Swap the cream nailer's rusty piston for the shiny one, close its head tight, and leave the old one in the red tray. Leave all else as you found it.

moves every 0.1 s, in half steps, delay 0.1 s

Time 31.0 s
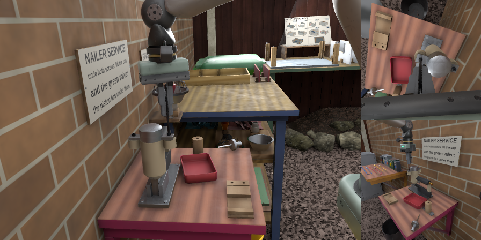C518 R488552422499600500411500455004e576475406

R495506496501382497500
R497506495502382499500
R497506495500382500500
R500506496499382498500
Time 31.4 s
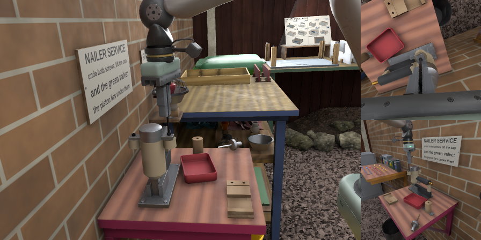C518 R487552421499600500491500400004e576476409

R500504496499382498500
R502504495500382500500
R504504495500382500500
R504504495500382500500
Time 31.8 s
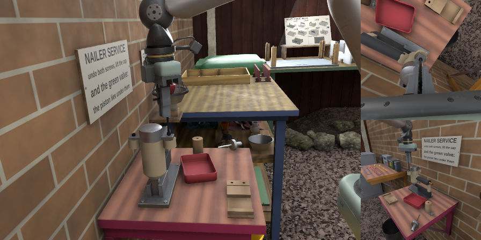C518 R488552420499600500572500430004e576476412

R505504497500382500500
R506504499500382500500
R507504501500382500500
R507504501500384500500
